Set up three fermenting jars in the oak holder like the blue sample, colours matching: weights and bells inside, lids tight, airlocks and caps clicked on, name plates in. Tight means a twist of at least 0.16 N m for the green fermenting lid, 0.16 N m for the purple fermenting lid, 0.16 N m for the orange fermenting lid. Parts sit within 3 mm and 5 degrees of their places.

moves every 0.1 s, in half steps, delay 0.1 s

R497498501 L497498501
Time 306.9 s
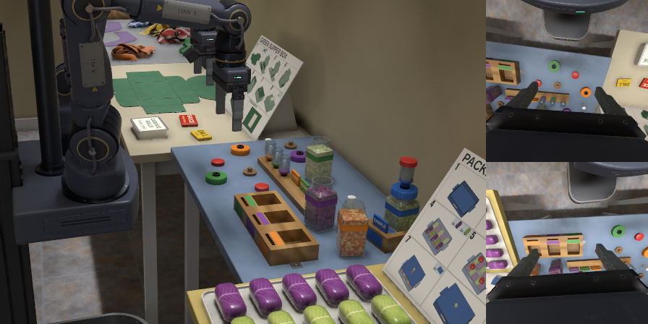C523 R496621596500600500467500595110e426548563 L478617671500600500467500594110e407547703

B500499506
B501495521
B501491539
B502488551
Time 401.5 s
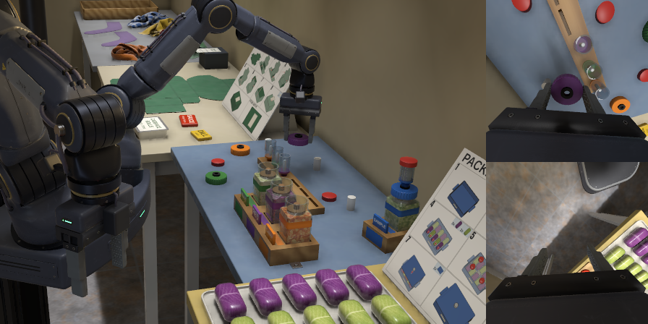C523 R454630447500600500547500588076e401551502 L544661676500600500401500516058e484567645

L479464397500438500500
L481466398498440499500
L480468395497438501500e464480430
L479472397499438502500
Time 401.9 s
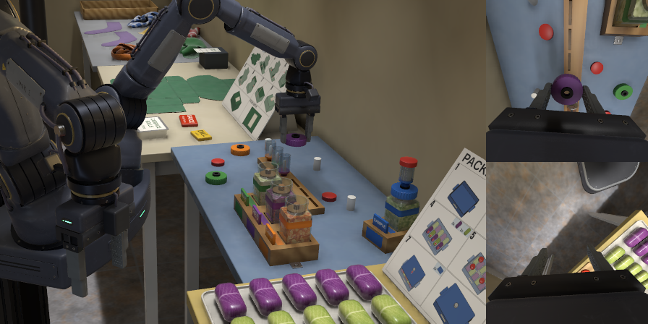C523 R454630447500600500547500588076e401551502 L540653653501600500405501470058e475559631

L480474395500438500500
L478476394500440500500
L478480394500438500500
L480482395500438500500
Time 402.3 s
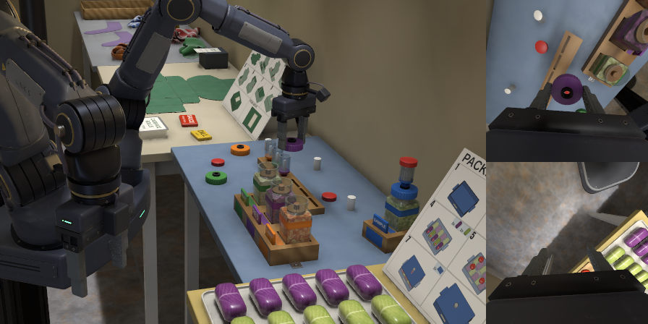C523 R454630447500600500547500588076e401551502 L535648630500600501428501431058e467556615

L479484392497438501500
L478490394497440501500
L479494392500438500500
L480502395500440500500e467538411
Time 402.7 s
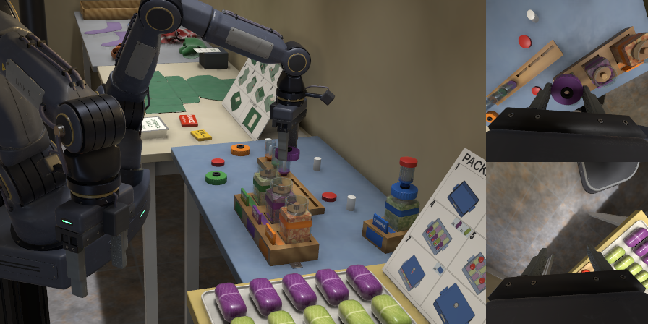C523 R454630447500600500547500588076e401551502 L531646606500600500466500406058e459558600

L481510407500446500500e471554404
L485520434500456500500e478570403
L492524464498470499500e489576416
L497516487498486499500e498550452
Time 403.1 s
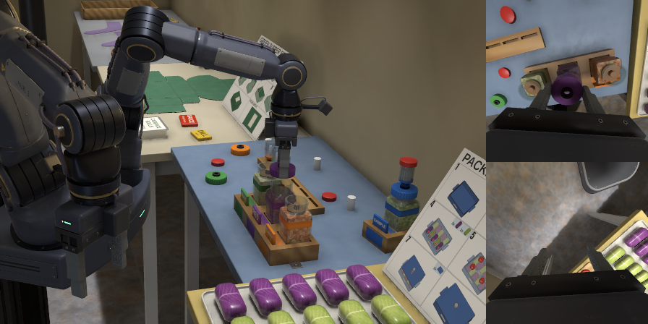C523 R454630446500600500547500588076e401551502 L527648589500600501502501400058e452569580

Le502520483
hold
hold
hold
hold
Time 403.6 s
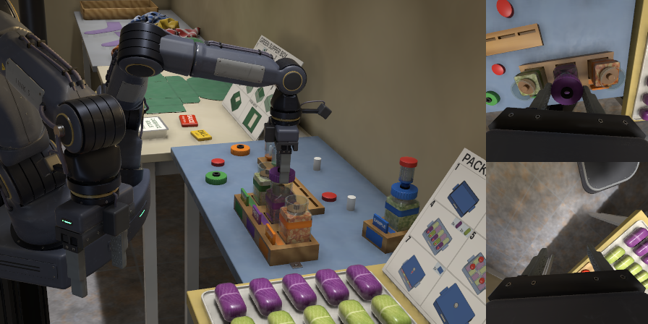C523 R454630446500600500547500588076e401551502 L527650588500600500506500400058e452576573

L498500504
L499500506
hold
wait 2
L497506501500502500500
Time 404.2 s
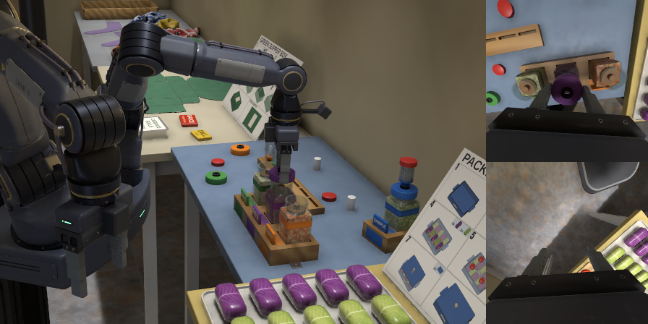C523 R454630446500600500547500588076e401551502 L527650588500600500506500400058e452576573

L497512501
L499514502
L498512504
hold
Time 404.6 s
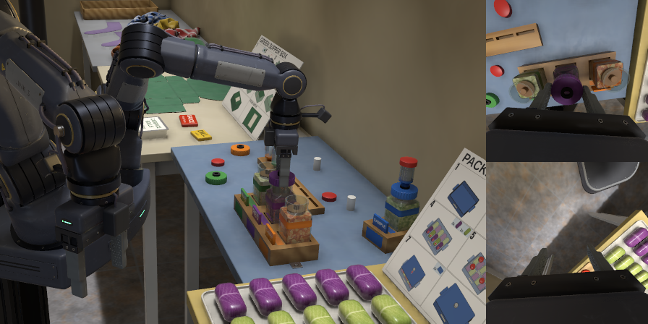C523 R454630446500600500547500588076e401551502 L527653588500600500505500400058e452576573

L499502502
hold
hold
L499506502
L498512504500504500500
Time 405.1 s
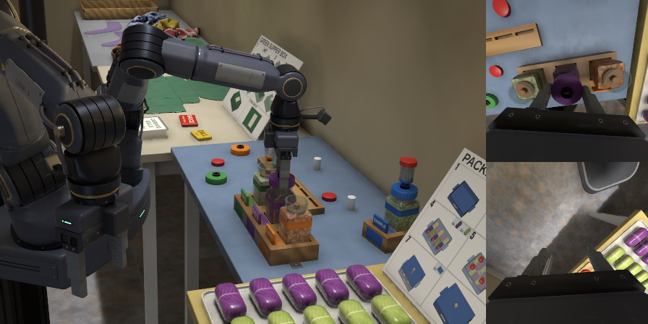C523 R454630446500600500547500588076e401551502 L527653588500600500505500400058e452577573

L498510504500518500500
L499502502498538499500
L499502502500566500500
L497504501500590500500
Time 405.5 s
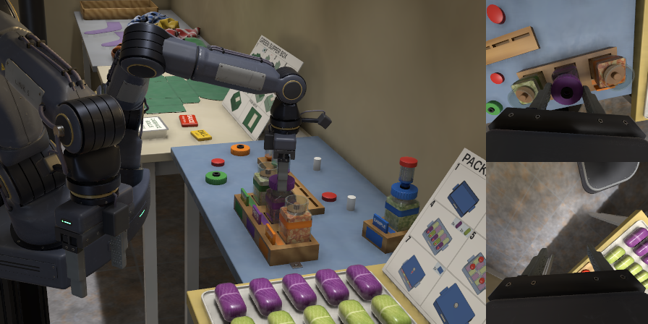C523 R453630446500600500547500588076e401551502 L527655588500600500491500400058e453576574

L498504504500602500500e506472528
L498504504499604502500
L496504503499606502500
L497504501500604500500e508476533
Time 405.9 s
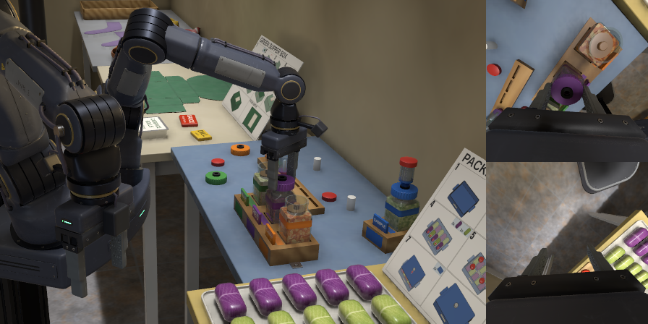C523 R454630446500600500547500588076e401551502 L527655588500600500427500431058e454569580

L497504501500606500500
L497504501500604500500
L496504503499604502500
L496504503500606500500
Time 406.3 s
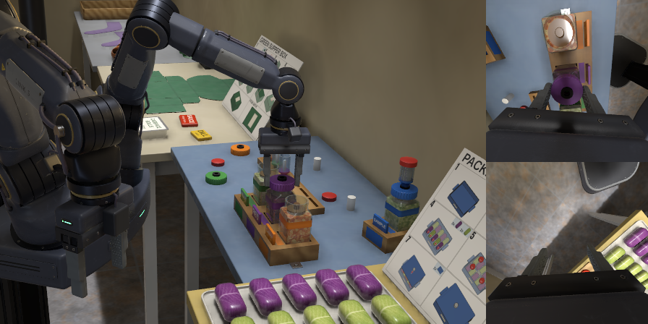C523 R454630446500600500547500588076e401551502 L527655588501600500400501501058e456564588

L496504503500604500500e513484536
L498504504500604500500
L498504504502604501500
L496502503500606500500
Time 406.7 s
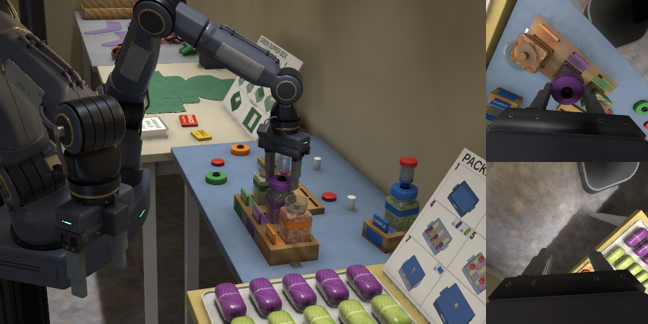C523 R454630446500600500547500588076e401551502 L527655588501600500429500570058e459559597

L496502503500606500500
L496502503502606501500e518494534
L498502504502606501500
L498502504500606500500
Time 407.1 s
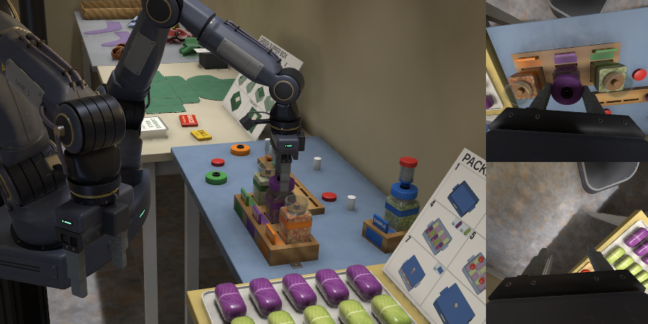C523 R454630446500600500547500588076e401551502 L527655588501600500499500600058e462557606

L498502504500604500500
L498502504502606501500e517500529
L498502504502606501500
L498502504501606498500
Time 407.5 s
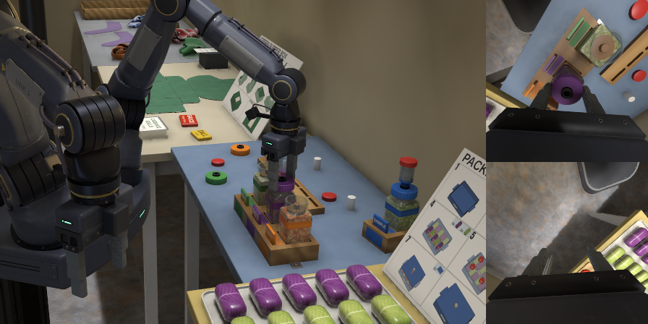C523 R454630446500600500547500588076e401551502 L527655588500600500570500572058e465556614

L498502504501604498500
L498502504500606500500
L499502502500604500500e515504523
L499502502500604500500
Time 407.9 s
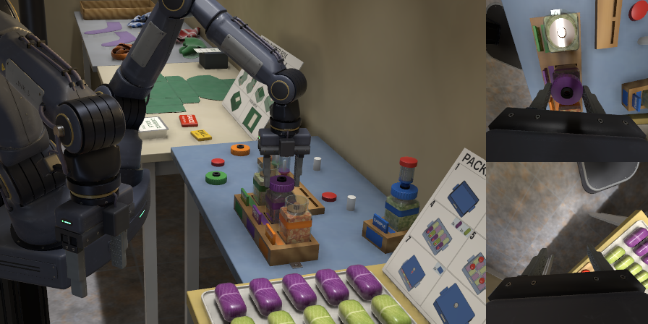C523 R454630446500600500547500588076e401551502 L527656588500600500600500502058e469556621

L498502504501604498500
L498502504501604498500
L498502504500604500500
L498502504500602500500
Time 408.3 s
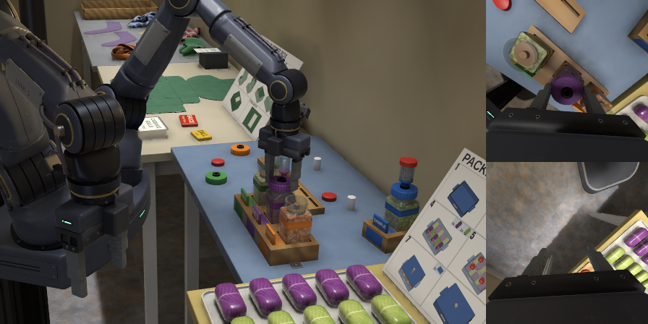C523 R454630446500600500547500588076e401551502 L527656588500600500572500431058e472557627

L498502504498592499500
L498502504498576499500e509504514
L499502502500544500500
L499502502500518500500
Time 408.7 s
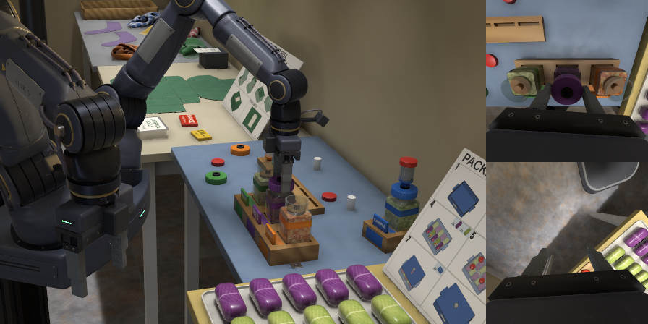C523 R454630447500600500547500588076e401551502 L527656588500600500515500401058e474558631

hold
hold
L499498502500500500500
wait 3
L499498502500500500516
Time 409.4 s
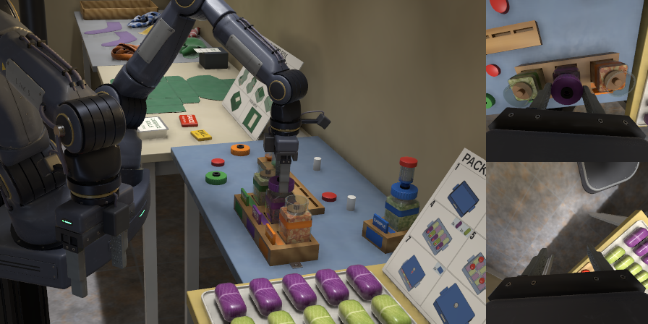C523 R454630446500600500547500588076e401551502 L527656588500600500507500400058e475558631

hold
hold
hold
hold
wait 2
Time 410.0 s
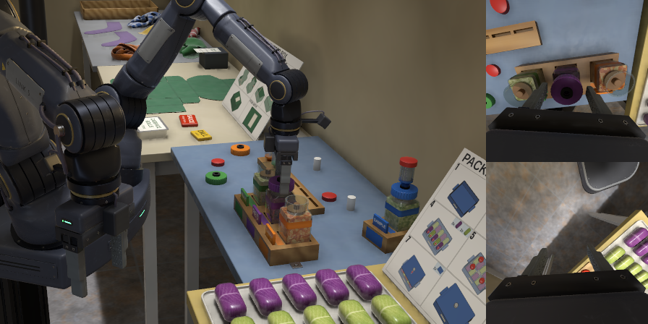C523 R454630446500600500547500588076e401551502 L527656588500600500507500400074e475558631

hold
L498478504498500499500
L496458507498492499500
L482454531500462500500
L466464557500432500500
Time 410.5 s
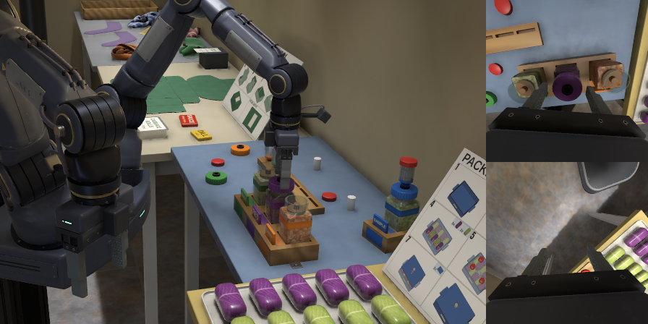C523 R454630446500600500547500588076e401551502 L527651588500600500510500400074e473557633

L457478575500416500500
L454492580500414500500
L454502580500414500500
L453506582500414500500
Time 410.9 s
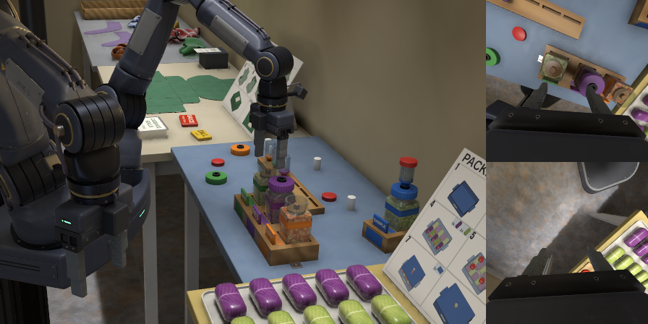C523 R453630447500600500547500588076e401551502 L519646603500600500562500422074e461551641

L454512580500414500500
L454514580499414502500
L456516576499416502500
L455520578502414501500
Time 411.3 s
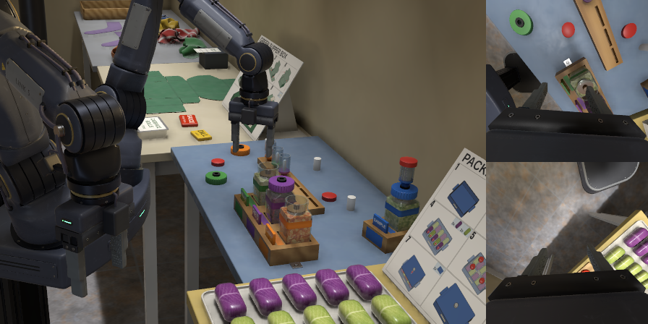C523 R454630447500600500547500588076e401551502 L509649620500600499597499475074e450548650

L455524578502414501500
L455528578500412500500
L457532575500414500500
L458536573500414500500
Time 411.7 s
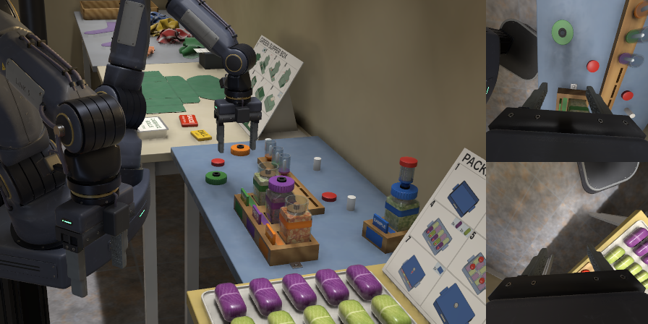C523 R454630447500600500547500588076e401551502 L500654637500600500592500540074e441547658

L460542569500414500500
L462550566500414500500
L466558557500416500500
L473564544500422500500e550502472
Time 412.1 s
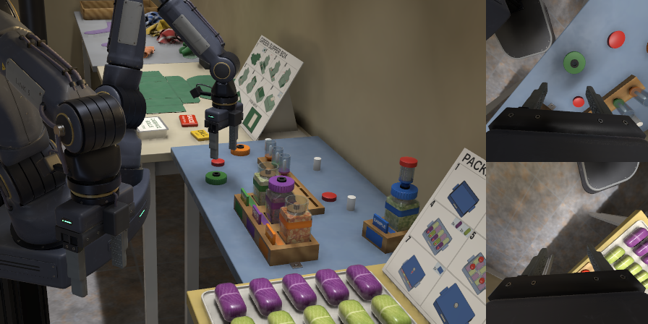C523 R454630447500600500547500588076e401551502 L492664652501600500549500587074e439548660

L484556528502438501500e559504468
L494540512502458501500e550506477
L495520504500478500500e529506488
hold
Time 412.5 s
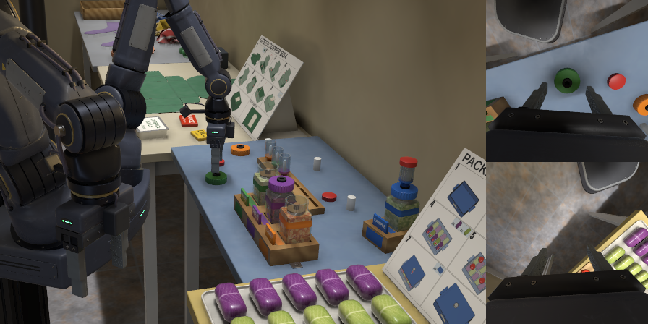C523 R454630447500600500547500588076e401551502 L488676658500600500504500600074e449549655

hold
L499500502
L499500502500500500500
L500500500
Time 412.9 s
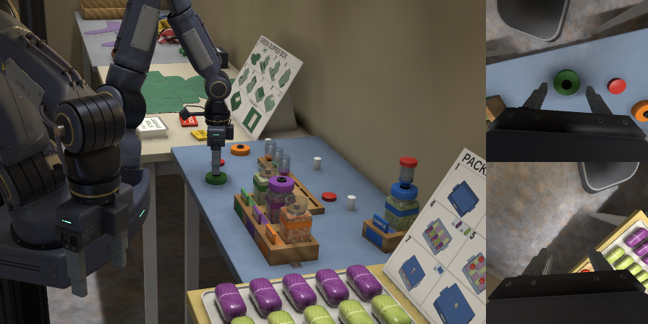C523 R454630447500600500547500588076e401551502 L488676658500600500500500600074e451549654

L499508502
L497518501
L497526501
L499530502
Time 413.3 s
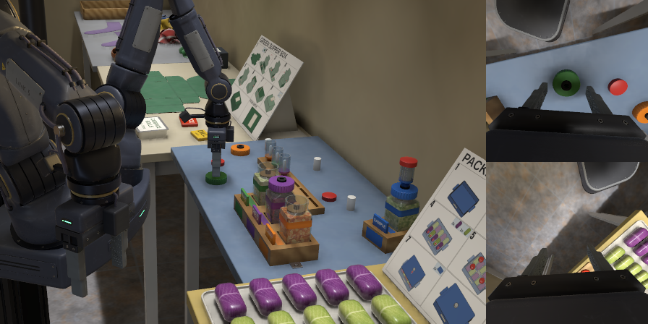C523 R454630447500600500547500588076e401551502 L488678658500600500500500600074e453549654

L499528502
L497522501
L497512501
hold
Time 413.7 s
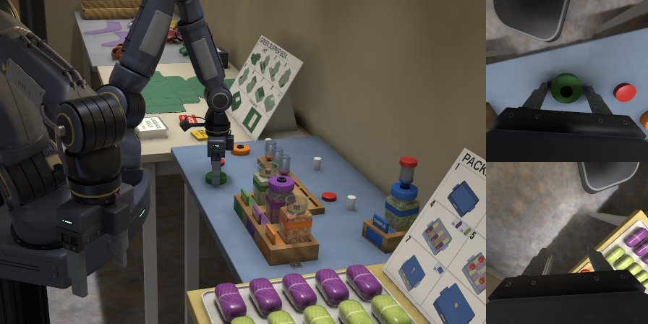C523 R454630447500600500547500588076e401551502 L488684658500600500500500600074e461552653

hold
L498498499500500500473
hold
L499500502
hold
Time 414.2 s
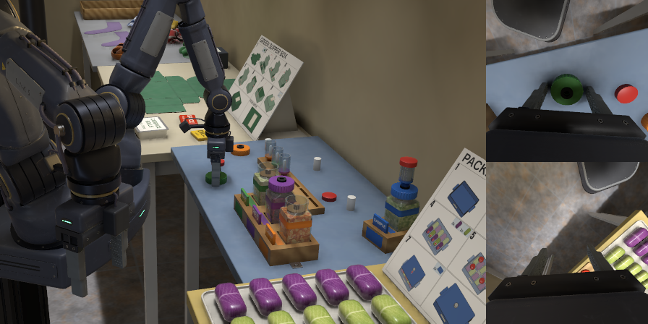C523 R454630447500600500547500588076e401551502 L488685658500600500500500600068e462553653

hold
hold
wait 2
L501478498498482499500
L503458495498460499500
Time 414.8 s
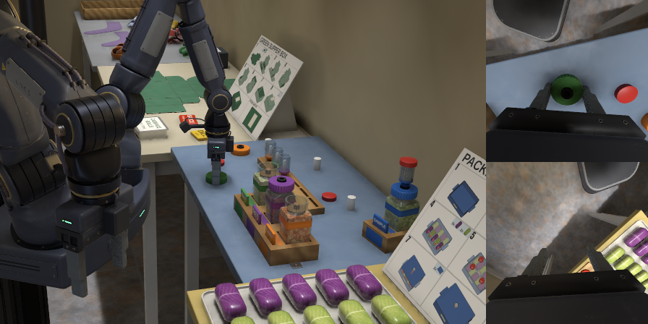C523 R454630447500600500547500588076e401551502 L488685658500600500500500600058e462553653

L507446486500438500500
L515444476500426500500
L521444468500418500500
L524450463500416500500
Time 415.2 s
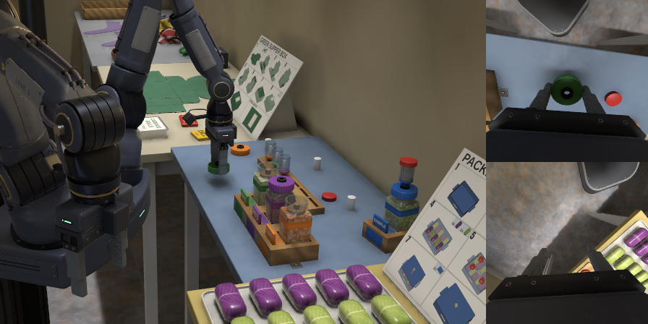C523 R454630447500600500547500588076e401551502 L490675655500600500460500592058e451548650

L526456462500418500500
L528456458500416500500e487492460
L529460457498416499500e493494449
L530462455498416499500
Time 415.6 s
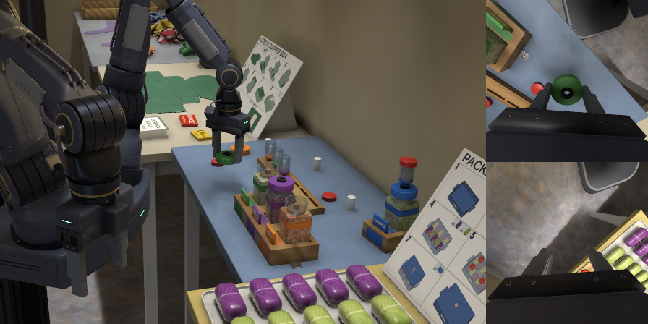C523 R454630447500600500547500588076e401551502 L496664647500600501413500550058e446546644

L530462455498416499500
L530466455500418500500
L533468454500418500500
L534470452500416500500
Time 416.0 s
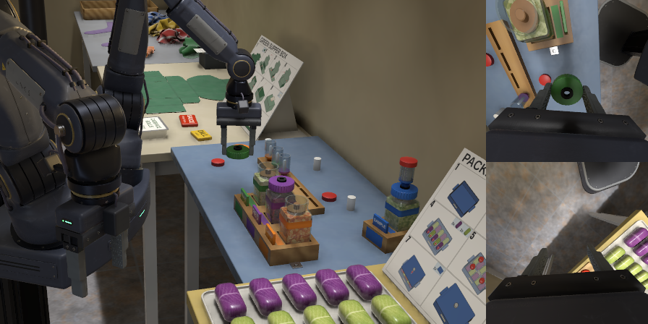C523 R454630447500600500547500588076e401551502 L503656637500600500401500490058e445545630

L534472452498418499500
L534474452498416499500
L535476450498416499500
L535480450500416500500
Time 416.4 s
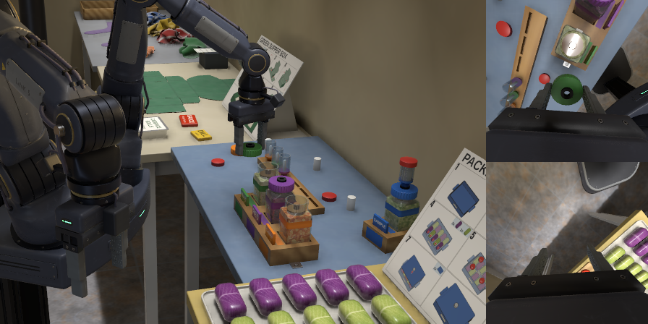C523 R454630447500600500547500588076e401551502 L510650625500600500426500433058e446549612

L536488449500418500500
L536496449500420500500
L526510464498432499500
L515518481498448499500
